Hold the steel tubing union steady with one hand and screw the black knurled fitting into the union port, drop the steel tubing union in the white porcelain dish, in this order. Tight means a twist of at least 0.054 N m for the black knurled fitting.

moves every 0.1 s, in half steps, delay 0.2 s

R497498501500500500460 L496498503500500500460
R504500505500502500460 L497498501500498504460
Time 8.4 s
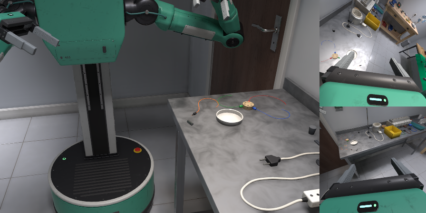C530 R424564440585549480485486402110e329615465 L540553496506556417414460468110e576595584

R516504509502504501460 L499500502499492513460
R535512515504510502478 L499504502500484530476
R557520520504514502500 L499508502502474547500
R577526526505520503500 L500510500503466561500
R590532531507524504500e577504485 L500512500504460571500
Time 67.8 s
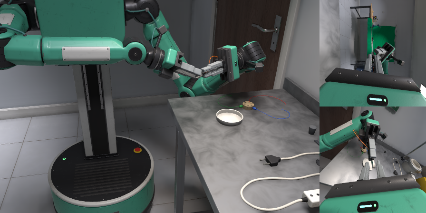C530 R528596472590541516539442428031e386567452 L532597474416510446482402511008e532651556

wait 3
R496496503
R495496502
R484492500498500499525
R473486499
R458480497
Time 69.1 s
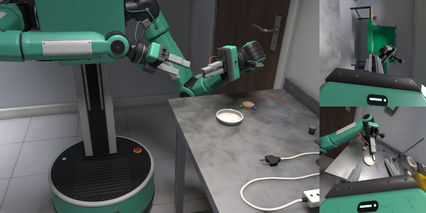C530 R514590471590541515539441429069e374564449 L532597474417511445480403512008e532651556

R409474503e416482499 L517512507491478463500
R419476501 L524512506490476456500
R437482502502498501500 L527514505491476454500
R458488502 L526514507493476455500
R476494503 L526516507494478453500
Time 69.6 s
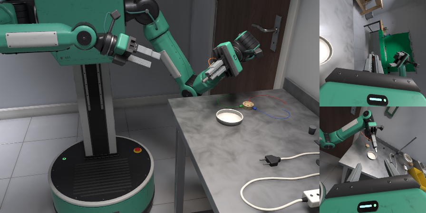C530 R491584470590541515539441429069e349559448 L538600475438531428445417511008e534651564

L526514507496478450500
L526514510500480450500
L526512510502480451500
L526512510502482451500
L527512513505482450500e527474554
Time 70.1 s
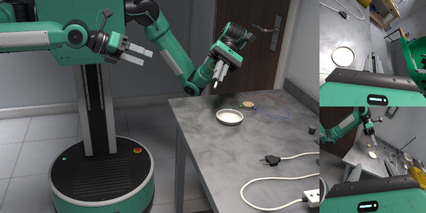C530 R489583470590541516539442429069e346560448 L545605476468549419416446501008e537650572

L527512513508484452500e547452576
L526514512509486455500e559436583
L521520507509488459500e552436572
L518528501506490469500e538448555
L512534495504494480500e527458542
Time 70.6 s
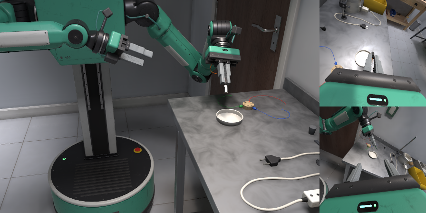C530 R489583470590541516539442429069e346560448 L553609479507561421402490484008e549637592

L505538491503496490500e521466532
L503532490e516470525
L501524494e512478516
R496498503 L499512497e509486509
hold
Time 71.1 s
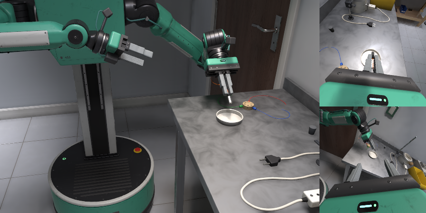C530 R489583470590541516539442429069e346560448 L556618477515562423402500481008e553629600

L497498501
hold
hold
L498502499e506490501
L501510494e513482505
L502520488e520472509
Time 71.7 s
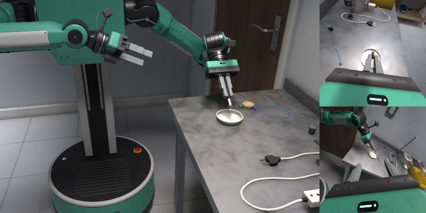C530 R488583470590541516539442429069e346560448 L556619476515562423402500481008e555627601

L503530486e521466507
L503532486e523464508
L501530489e522464505
L498524495e518470505
L498516499e511480506
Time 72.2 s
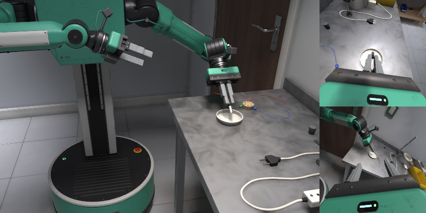C530 R488583470590541516539442429069e346560448 L557626473515562423402500481008e560619604

L499512502e505490503
L499506502
hold
L497498501
hold
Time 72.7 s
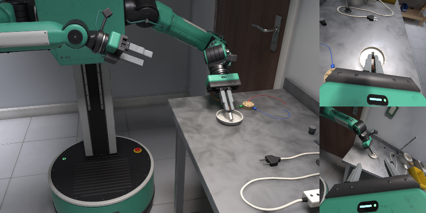C530 R488583470590541516539442429069e346560448 L557630472515562423402500481008e561616605

hold
L499498502500500500518
hold
hold
hold
hold
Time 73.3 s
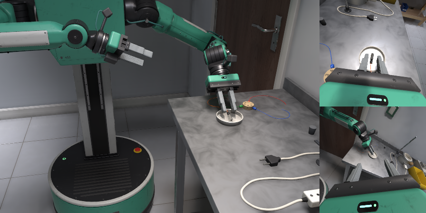C530 R488583470590541516539442429069e346560448 L557631472515562423402500481026e561616605

hold
L496496503
L496490503
L499484502
L499474502
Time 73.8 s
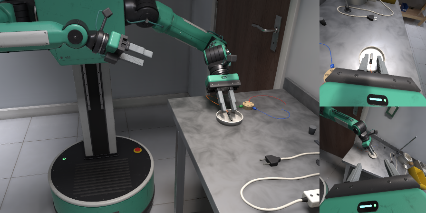C530 R488583470590541516539442429069e346560448 L557630472515562423402500481026e561616605

L497464505500500500534
L494450511
L493440517e509486500
L493430526e505488503
L492426535e503488506
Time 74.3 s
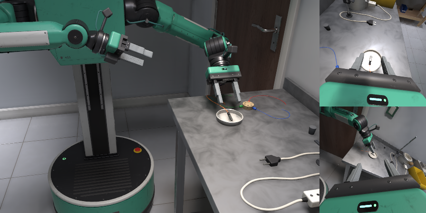C530 R488583470590541516539442429069e346560448 L557620474515561423402500481060e564612604

L491426536e504488505
L492432532
L492448523
L496466516
L498482508
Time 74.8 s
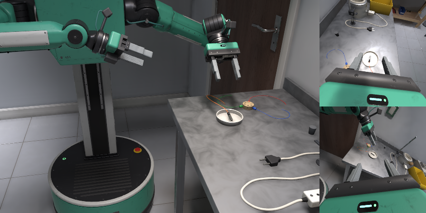C530 R488583470590541516539442429069e346560448 L555602482515562423402500481060e564610605

hold
hold
hold
hold
hold
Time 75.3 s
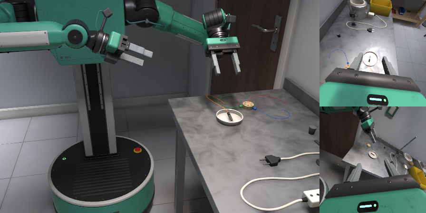C530 R488583470590541516539442429069e346560448 L555601483515562423402500481060e564610605

hold
hold
hold
hold
hold
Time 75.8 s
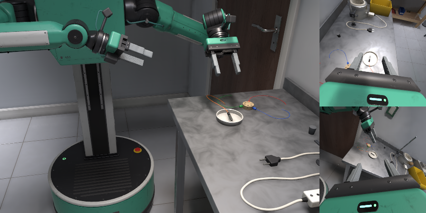C530 R488583470590541516539442429069e346560448 L555601483515562423402500481060e564610605

done
